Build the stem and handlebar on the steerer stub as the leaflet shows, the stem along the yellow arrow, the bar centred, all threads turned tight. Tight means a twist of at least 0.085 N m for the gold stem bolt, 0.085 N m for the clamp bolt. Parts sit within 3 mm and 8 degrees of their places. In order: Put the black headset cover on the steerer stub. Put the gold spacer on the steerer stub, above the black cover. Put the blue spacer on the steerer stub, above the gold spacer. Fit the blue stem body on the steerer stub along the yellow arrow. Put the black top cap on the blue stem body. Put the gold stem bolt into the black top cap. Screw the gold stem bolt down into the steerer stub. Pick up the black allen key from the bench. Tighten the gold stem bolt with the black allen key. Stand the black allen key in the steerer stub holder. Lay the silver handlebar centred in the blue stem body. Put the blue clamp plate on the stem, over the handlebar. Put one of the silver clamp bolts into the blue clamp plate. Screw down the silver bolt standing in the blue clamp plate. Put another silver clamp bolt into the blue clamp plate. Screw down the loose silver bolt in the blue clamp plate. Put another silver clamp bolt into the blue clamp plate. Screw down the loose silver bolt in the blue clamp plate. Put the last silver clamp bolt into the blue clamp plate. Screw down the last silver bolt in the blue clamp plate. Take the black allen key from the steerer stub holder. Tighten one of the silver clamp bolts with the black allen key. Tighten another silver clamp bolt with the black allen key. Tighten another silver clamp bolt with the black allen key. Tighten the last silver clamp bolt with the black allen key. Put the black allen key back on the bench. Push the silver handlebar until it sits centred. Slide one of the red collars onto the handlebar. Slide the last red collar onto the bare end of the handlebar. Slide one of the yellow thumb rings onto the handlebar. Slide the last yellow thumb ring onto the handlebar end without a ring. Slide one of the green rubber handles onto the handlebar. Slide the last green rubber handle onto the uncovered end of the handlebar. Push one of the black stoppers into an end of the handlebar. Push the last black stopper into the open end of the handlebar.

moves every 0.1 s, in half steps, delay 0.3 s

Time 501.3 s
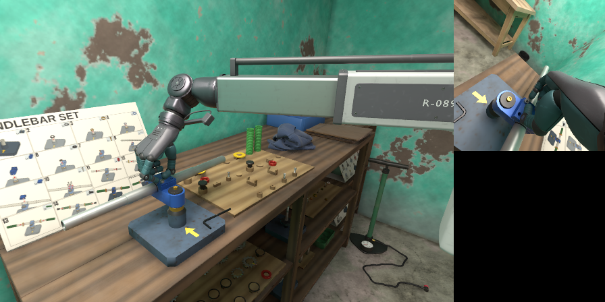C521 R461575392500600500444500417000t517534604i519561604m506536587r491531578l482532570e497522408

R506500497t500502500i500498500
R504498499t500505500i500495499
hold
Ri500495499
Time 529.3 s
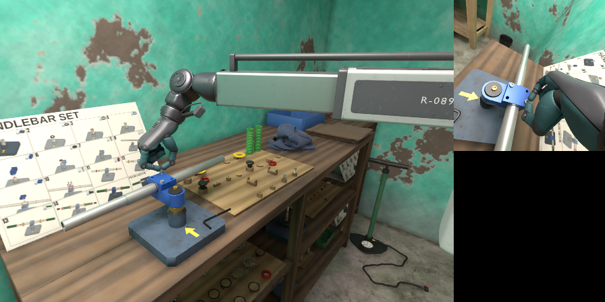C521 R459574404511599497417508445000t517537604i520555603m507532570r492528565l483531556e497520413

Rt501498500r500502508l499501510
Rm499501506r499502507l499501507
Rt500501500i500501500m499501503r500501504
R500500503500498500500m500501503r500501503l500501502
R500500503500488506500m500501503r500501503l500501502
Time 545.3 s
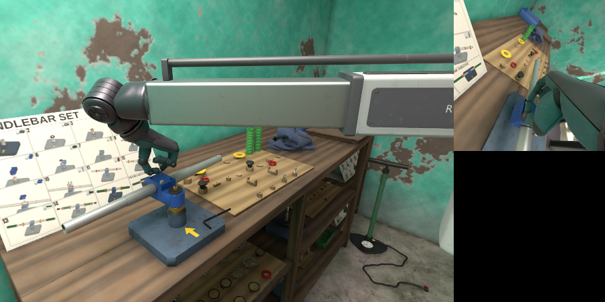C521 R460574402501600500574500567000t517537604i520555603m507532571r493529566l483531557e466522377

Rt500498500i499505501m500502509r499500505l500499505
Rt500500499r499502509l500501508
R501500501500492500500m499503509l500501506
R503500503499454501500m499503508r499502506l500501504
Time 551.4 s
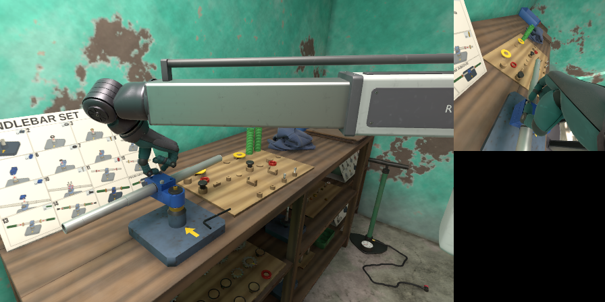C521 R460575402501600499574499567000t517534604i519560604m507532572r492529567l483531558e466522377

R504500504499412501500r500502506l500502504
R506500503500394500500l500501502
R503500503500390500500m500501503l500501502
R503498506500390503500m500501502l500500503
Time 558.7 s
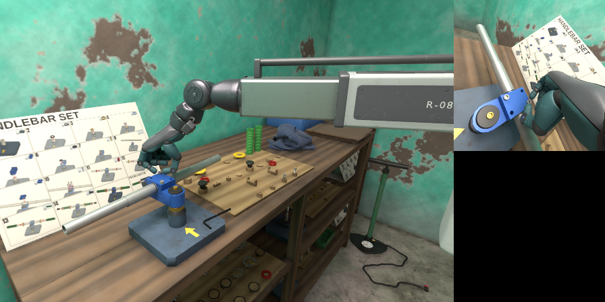C521 R459575403502600500400502498000t517534604i518562604m506536587r491531578l482532570e509522398

R497498503494436500500
R499498501496478498500
hold
hold
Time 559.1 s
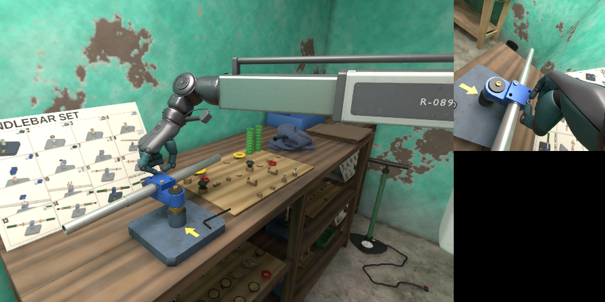C521 R458575403500600500437500422000t517534604i518562604m506536587r491531578l482532570e495522417

Rt500502500i500499500
Rt500505500i501496500
hold
Rt500504500i501495499
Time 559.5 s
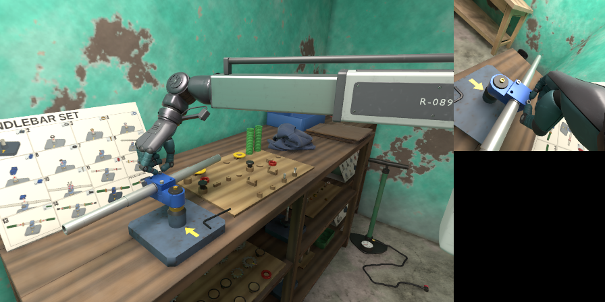C521 R458575403501600499440500420000t517534604i518561604m506536587r491531578l482532570e494522417

Rt500498500i500495499
Ri500495498
Rt500500498i500499499m500500499
Rt501503498i501498498m500498496r500499496l501500497
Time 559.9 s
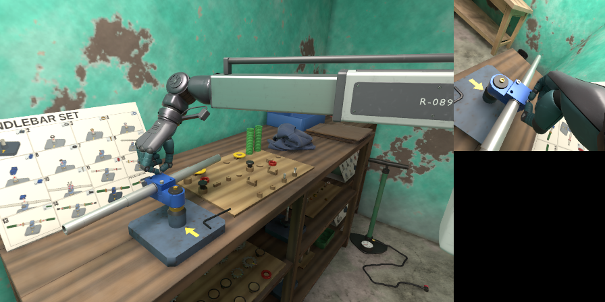C521 R458575403501600499440500420000t517538605i519556604m506536587r491531578l482532570e494522417

R503500503500508500500t501506498i501497498m500498496l502499496
R503500503500546500500t501505498i501496498m500498496r500499496
R503500503500586500500m500498496r500499496l502499496
R506500503501606501500m500498496r500499496l501499496
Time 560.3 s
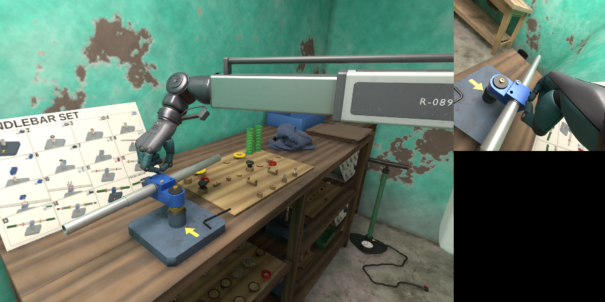C521 R458575403501600499438500422000t518538603i520555603m506535584r491531576l482532568e495522417

R506502503501610501500m501499496r500499496
R504502502501610501500m501499496r500499496l501500496
R503502500503610500500m500499496r500499496
R503502500503610500500m500499496r500499496l501500497
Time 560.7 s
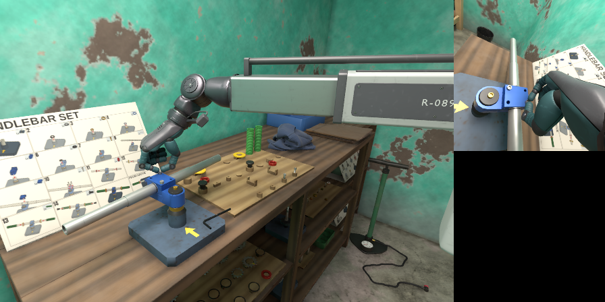C521 R459575403502600499404501473000t518538603i520555603m506533580r492529572l483530563e505522408

R501502499501610501500m500499496r500499496l500500498
R501502499503610500500
R500502500501610499500m500500497r500500496l500501498
R500502500501610499500
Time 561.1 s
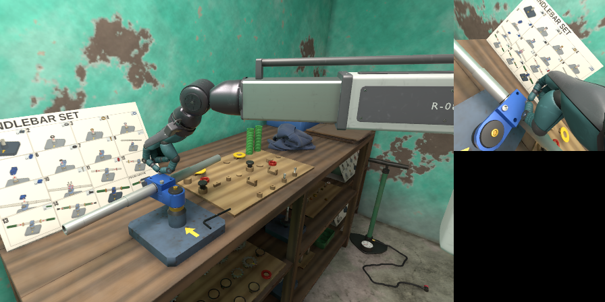C521 R460575403501600498421502562000t518538604i520555603m507532574r492528568l484530559e507522384

R499502501503610497500
R499502501503610497500m500501498r500501498
R499502501501610499500
R497502503500612497500
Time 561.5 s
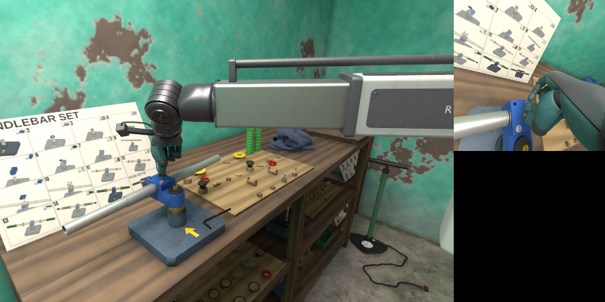C521 R460575402501600498493502600000t518538604i520555603m507532572r492528565l483531557e490522372

R497502503500604497500t500503498i500497498
R498502504500564497500t500501499i500499499
Rt501500500i500501500m500500501r500499500
R501500504499504499500t501499500
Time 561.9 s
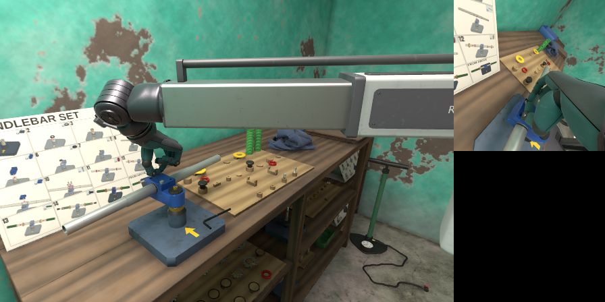C521 R460575401500600500568500574000t517538604i520555603m507533570r492529564l483531556e469522375

Rt501498500
Rt500498500i500501501
R500502503t501496501i500503501r500501500
Rt500495500i500504501
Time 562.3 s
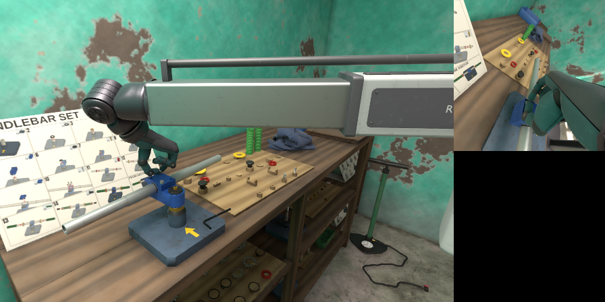C521 R460575402501600500575500567000t517537604i520556603m507533571r492528565l483531557e466522377

Rt500497500i499504501m500500503r500501502l500500502
Ri499503501m500501508r499501506l500499505
R500498503500492500500t500502500i499502500m500502511r499501507l499500507
R501498504500454500500m499502510r499501504l499501509
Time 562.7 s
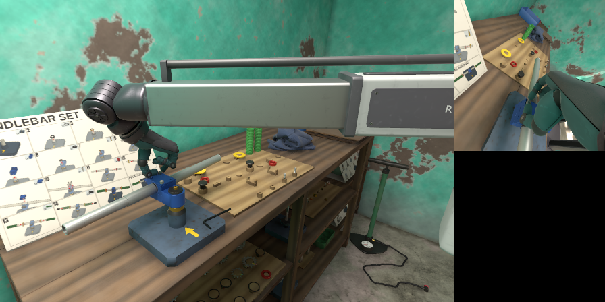C521 R460575402501600499575500567000t517533604i520559604m507533571r492529566l483531557e466523377

R503500503499412501500t500501500m499502508r500501503l500501507
R506500503499394501500m500501503r500501503l500501504
R504498504500390500500m500501503r500501503
R503498506501390501500m500501502r500501503l500501502
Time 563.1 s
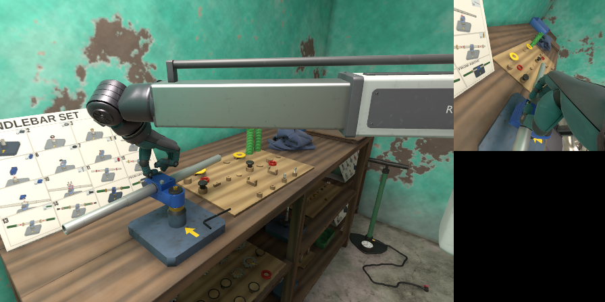C521 R459575402501600499548500588000t517534604i519561604m506535583r492530573l482531566e474522373

R503500506500390503500r500501503l500501502
R501500504497390503500m500501501l500501502
R500498506497390503500l500500503
R498498507498390504500
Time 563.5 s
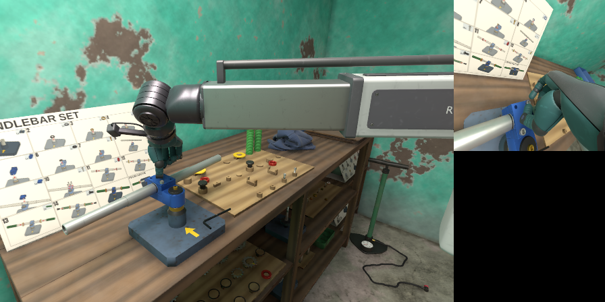C521 R460575403503600499467502594000t517534604i519562604m506536586r492531577l482532568e496522374

R498498507498390504500l500500501
R498498507498390504500
R496498507497390503500
R494498505497390503500
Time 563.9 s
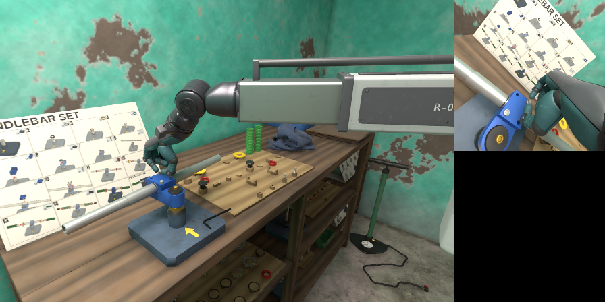C521 R459575403503600499408503539000t517534604i519562604m506536587r492532578l482532571e509522389

R493498504496390501500
R494498503496390501500
R494498500496396501500
R499496501496436501500
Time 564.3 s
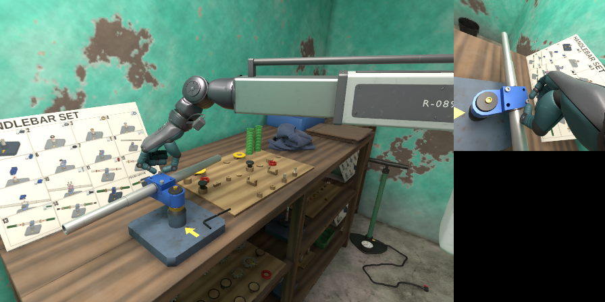C521 R458575403502600501405502468000t517534604i519562604m506536587r492532578l482532570e507522404

R500498503497478500500
R501498501
hold
hold
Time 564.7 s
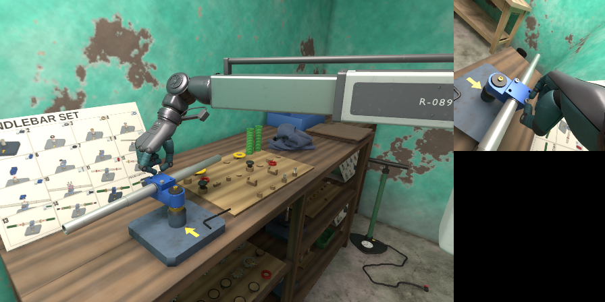C521 R457575403500600500440500420000t517534604i519561604m506536587r492532578l482532570e494522417

hold
R503500500
R506500497t500502500i500499500
R506498497t500505500i500496499
hold
Ri500496499
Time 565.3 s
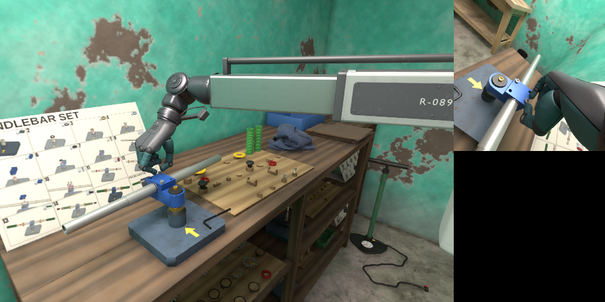C521 R458575403501600499440500420000t517534604i519561604m506536587r492532578l482532570e494523417

Rt500498500i501496499
Rt500497500i500496500
Ri501496499
Rt500502499i500499500m500500499r500499499l501500500
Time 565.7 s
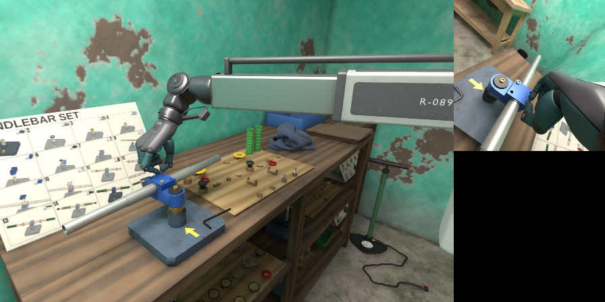C521 R458575403501600499440500420000t517538604i519558603m506536587r492532578l482532570e494522417

R501500504499506499500t501506498i501497498m500498496r500499496l501499497
R501500504499546499500t501507498i501497498m500498496l502499496
R504502504500588500500i501496498m500498496r500499496
R506502503501606501500t500505498m500498496r500499496l502500496
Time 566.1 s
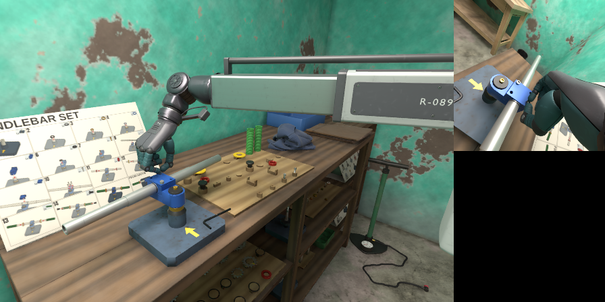C521 R458575402501600499440500420000t517537604i520554603m506536586r492531578l482532570e495522417

R504502502503610500500m500498496r500499496l501499496
R504502502503610500500m500499496r500499496l501499496
R503502500501610501500m500499496r500499496l501499496
R503502500501610501500m500499496r500499496l501500496
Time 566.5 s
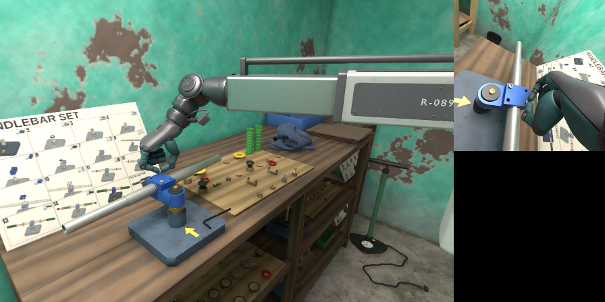C521 R459575403502600499404501473000t517538604i520555603m506533581r492530573l483531565e508522403

R501502499503608500500m500499496r500499496
R501502499503610500500m501499496r500499496l500500498
R500502500503610500500m501500497r500500496l500500498
R500502500503610497500
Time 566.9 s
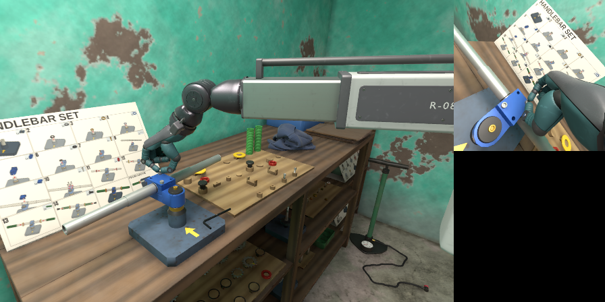C521 R459575403502600498415503553000t517538604i520555603m506532576r492529569l484530560e507522384

R500502500503612497500i500495497m500501498r500500497l500501499
R497502500501612499500
R497502500500610497500t502505497m500501498r500500497
R499502501500610497500
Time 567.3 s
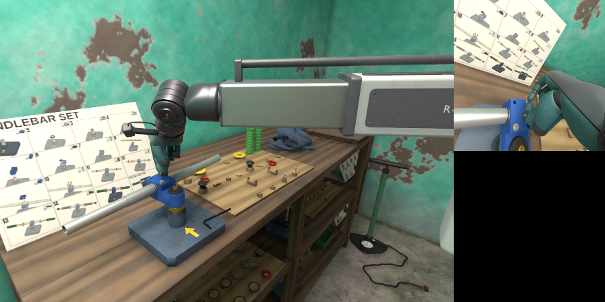C521 R460575402501600498482502598000t517538604i520555603m507532572r492529566l483530557e490522372

R497502503500602497500t502504498i501497498m500500499r500500499
R497502503500564497500t500501499i500499499m500500501
Rt500499500i500501500r500500501
hold
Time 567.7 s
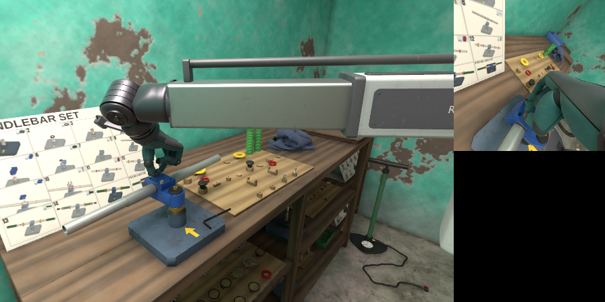C521 R460575402500600499561501579000t517538604i519555603m507533570r492528564l483531556e469522375

R501502504499500499500t500498500
Ri500501501
Rt500496500i499503501
Rt500494502i499506501m500500504r500500503l500499504
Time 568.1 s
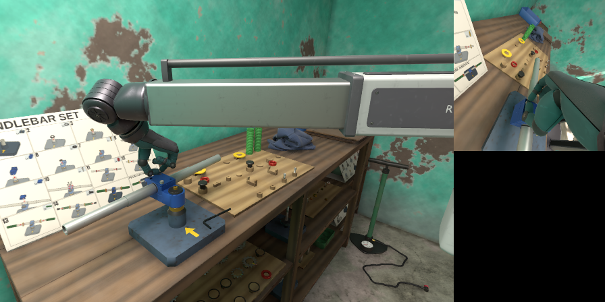C521 R459575402501600499574500567000t516538604i519555603m507533571r493528565l483531556e466522377

Rt501495501m499501507r499501506l500500504
Rt501499500m499502507l500501509
R501498501500494500500t501502499m499501505r499503506l500500505
R501500501500454500500m500501503r500502505l500500506
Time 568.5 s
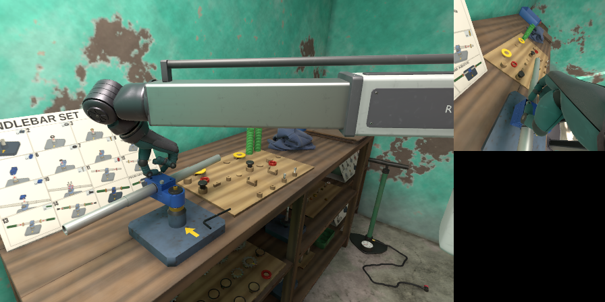C521 R460575402501600499574500567000t516533604i519558604m507533572r493528566l483531557e466523377

R503500503499412501500t500502500m500501503r500501503l500500505
R504498504499394501500t500501500m500501503r500501503
R504498504500390500500m500501503
R503500506501390501500m500501503r500500502l500501502
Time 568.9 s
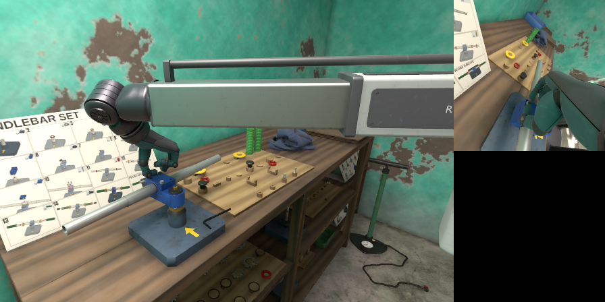C521 R459575402501600499556500583000t517533604i518562604m507534579r492531574l483531565e474523373

R501500507500390503500m500501503l500501502
R501498504498390504500m500501503
R500498506498390504500m500501503l500501502
R498498507498390504500
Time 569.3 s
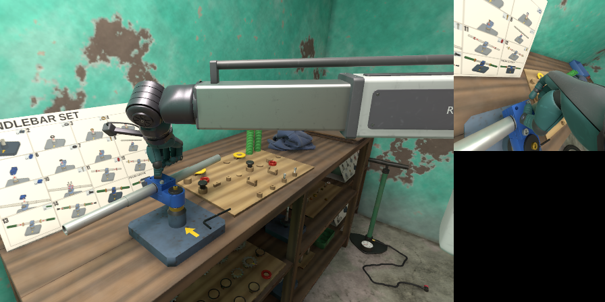C521 R460576403503600499477502597000t517534604i518562604m507535583r492532577l482531569e496522374

R498498507497390503500
R498498507497390503500
R496498507497390503500
R494498505497390503500
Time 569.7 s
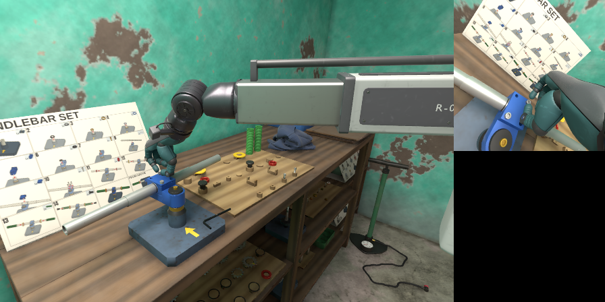C521 R459575403503600499413503548000t517534604i518562604m507536586r492531578l482532570e509522389

R494498503497390503500
R496498501496390501500
R494498500496396501500
R496498501496434501500
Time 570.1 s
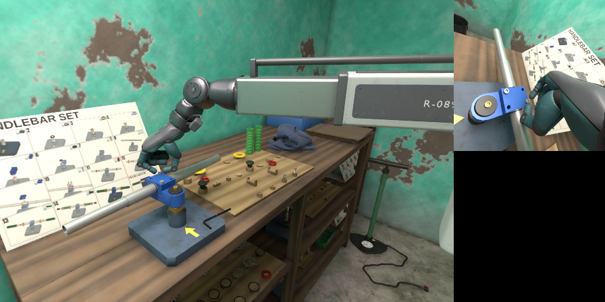C521 R458575404502600500405502468000t517534604i518562604m507536586r492531578l482532570e504522408

hold
hold
hold
R504498499
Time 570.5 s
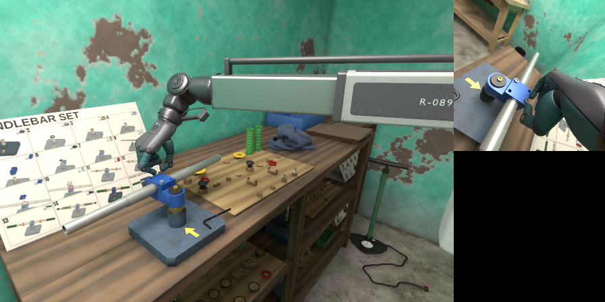C521 R457575403500600500440500420000t517534604i518562604m507536586r492531578l482532570e494523418

R506498497t500502500i500499500
R504498499t500505500i500496499
hold
Ri501496499
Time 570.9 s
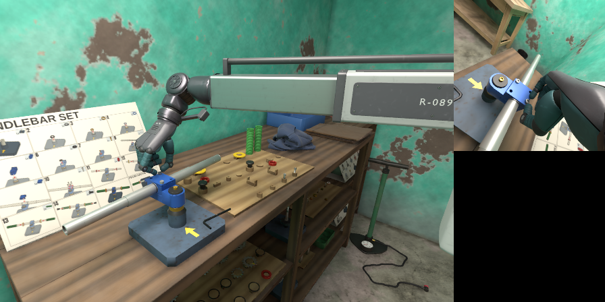C521 R458575403501600499440500420000t517534604i518562604m507536586r492531578l482532570e494523417

Rt500498500i501496499
Rt500497500i501496499
R501500501i500496499
Rt500501499i500499500l501500500
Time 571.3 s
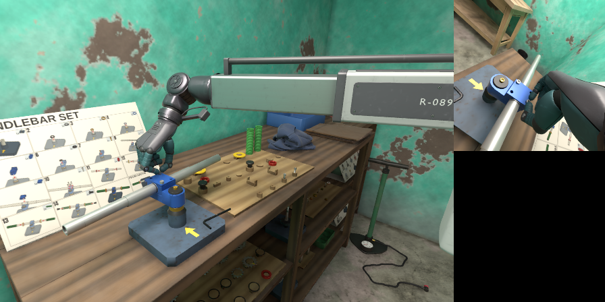C521 R458575403501600499440500420000t517538604i519557603m507536586r492531578l482532570e494523417

R503500503500506500500t501506497i501497498m500499496r500499496l501499497
R503500503500542500500i501497498m500498496l501499496
R504500504500580500500t501505498i501496498m500498496r500499496l502499496
R504500504500596500500i500496498m500498496r500499496l502499496
R504500502500598500500m500498496r500499496l501500496
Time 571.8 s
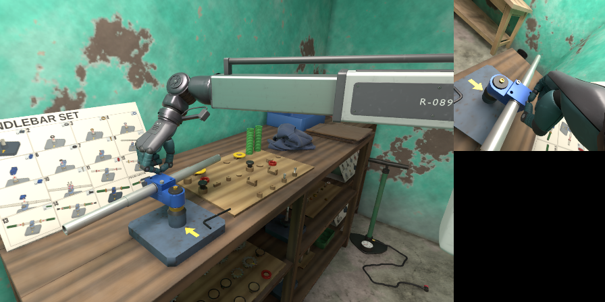C521 R458575403501600499435500424000t518538603i520555603m507536584r492531577l482532569e497522415

R504502502501600501500m500499496r500499496l501499496
R504502502503600500500m500499496r500499496l501499496
R503502500503600500500m500499496r500499496l501500496
R503502500503600500500m500499496r500499496
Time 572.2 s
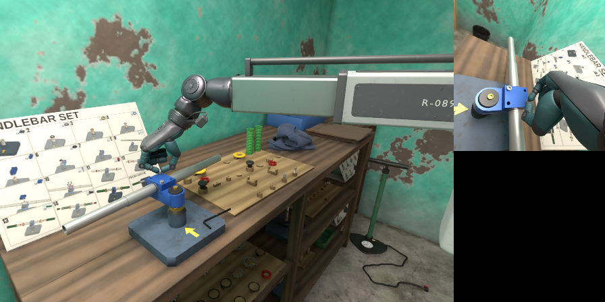C521 R459575403502600498401501485000t517538604i519555603m507533580r492530572l484531563e509522400

R501502499503600500500m500499496r500499496
R501502499503600500500m500499496r500499496l500501499
R500502500501600499500
R500502500501600499500m500500497r500500497l500500499
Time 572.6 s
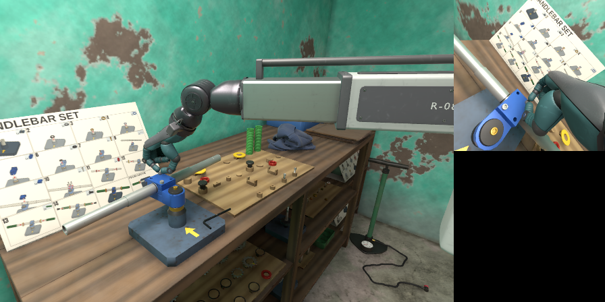C521 R460575403502600498418502557000t517538604i519555603m507532575r492529568l484530559e507522383

R497502500503600497500
R497502500503594497500
R497500503501558499500
R497500503500520497500
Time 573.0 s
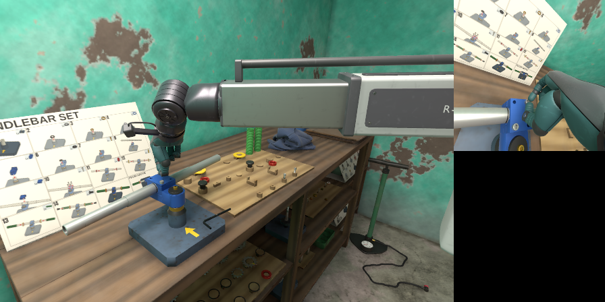C521 R460575402500600498480502598000t516538604i519555603m507532571r492528565l484531557e491522372

R498502504
hold
Ri501497498
Rt501501499i500499499
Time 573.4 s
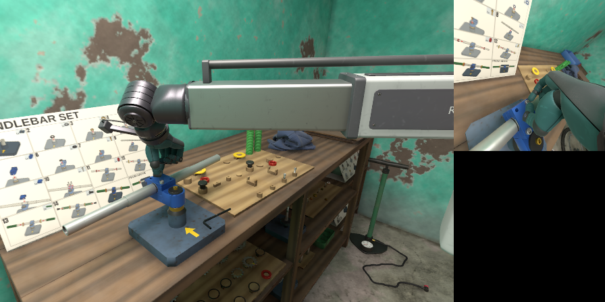C521 R460575402501600499515501599000t515538604i519555603m507532570r492528565l483531557e484522371

Rt500499500i500501500r500500501
Rr500500501
Rt500498500i500501501r500500499
Ri499502501r500500499
Rt500496501i499504501
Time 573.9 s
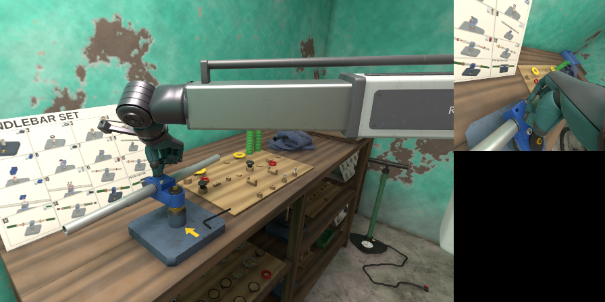C521 R460575402501600499515501599000t515537604i520555603m507532570r493528566l484531557e484522371

Rt500495500i499504501
Ri499504501m500500503r500500502l500500502
Rt502500500m500499506r499501505l499500506
R500498503500494500500t502502500m500502510r499501506l499501510
